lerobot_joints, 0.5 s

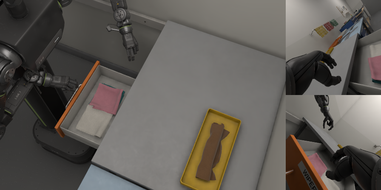R joints -9 40 -89 135 -68 -70 73, 181 -12 886, 41 18 -89, 82 36 45, 27, tips 13 19 104, 20 59 105, 5 59 105, -9 34 55, -18 33 50. L joints 92 88 -132 129 -52 -1 115, 382 224 949, 26 -29 -92, -62 68 -39, 30, tips 13 -18 104, 20 -61 105, 5 -61 105, -8 -34 55, -18 -32 50. Torso joints 793. Base. Camera 806 -530 2172, -20 42 -88, 91 42 -1
{"right_j1.pos": -9.1, "right_j2.pos": 39.6, "right_j3.pos": -89.0, "right_j4.pos": 135.4, "right_j5.pos": -67.7, "right_j6.pos": -70.1, "right_j7.pos": 72.7, "right_grip.pos": 34, "right_thumb_x.pos": 12.9, "right_thumb_y.pos": 19.3, "right_thumb_z.pos": 104.2, "right_index_x.pos": 19.6, "right_index_y.pos": 59.2, "right_index_z.pos": 105.0, "right_middle_x.pos": 5.3, "right_middle_y.pos": 59.2, "right_middle_z.pos": 104.9, "right_ring_x.pos": -8.7, "right_ring_y.pos": 34.1, "right_ring_z.pos": 55.1, "right_little_x.pos": -18.0, "right_little_y.pos": 32.8, "right_little_z.pos": 49.9, "left_j1.pos": 91.6, "left_j2.pos": 87.6, "left_j3.pos": -132.2, "left_j4.pos": 128.8, "left_j5.pos": -52.4, "left_j6.pos": -1.4, "left_j7.pos": 114.6, "left_grip.pos": 37, "left_thumb_x.pos": 12.8, "left_thumb_y.pos": -18.2, "left_thumb_z.pos": 104.3, "left_index_x.pos": 20.2, "left_index_y.pos": -60.6, "left_index_z.pos": 104.9, "left_middle_x.pos": 5.2, "left_middle_y.pos": -60.9, "left_middle_z.pos": 104.9, "left_ring_x.pos": -8.0, "left_ring_y.pos": -33.9, "left_ring_z.pos": 54.9, "left_little_x.pos": -17.8, "left_little_y.pos": -32.4, "left_little_z.pos": 49.9, "t1.pos": 792.7, "forward.pos": 0.0, "left.pos": 0.0, "turn_left.pos": 0.0}

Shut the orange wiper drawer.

{"right_j1.pos": -24.2, "right_j2.pos": 34.5, "right_j3.pos": -78.8, "right_j4.pos": 125.4, "right_j5.pos": -76.4, "right_j6.pos": -70.8, "right_j7.pos": 81.6, "right_grip.pos": 34, "right_thumb_x.pos": 13.0, "right_thumb_y.pos": 19.2, "right_thumb_z.pos": 104.2, "right_index_x.pos": 19.7, "right_index_y.pos": 59.8, "right_index_z.pos": 105.0, "right_middle_x.pos": 5.3, "right_middle_y.pos": 59.6, "right_middle_z.pos": 105.0, "right_ring_x.pos": -8.7, "right_ring_y.pos": 34.2, "right_ring_z.pos": 55.2, "right_little_x.pos": -17.4, "right_little_y.pos": 32.9, "right_little_z.pos": 49.7, "left_j1.pos": 92.0, "left_j2.pos": 95.3, "left_j3.pos": -132.4, "left_j4.pos": 132.0, "left_j5.pos": -31.0, "left_j6.pos": -8.6, "left_j7.pos": 96.0, "left_grip.pos": 37, "left_thumb_x.pos": 13.0, "left_thumb_y.pos": -18.3, "left_thumb_z.pos": 104.5, "left_index_x.pos": 20.2, "left_index_y.pos": -60.7, "left_index_z.pos": 104.8, "left_middle_x.pos": 5.2, "left_middle_y.pos": -60.8, "left_middle_z.pos": 104.9, "left_ring_x.pos": -8.0, "left_ring_y.pos": -33.9, "left_ring_z.pos": 55.1, "left_little_x.pos": -17.6, "left_little_y.pos": -32.4, "left_little_z.pos": 49.9, "t1.pos": 792.7, "forward.pos": -0.1, "left.pos": 0.0, "turn_left.pos": 0.0}
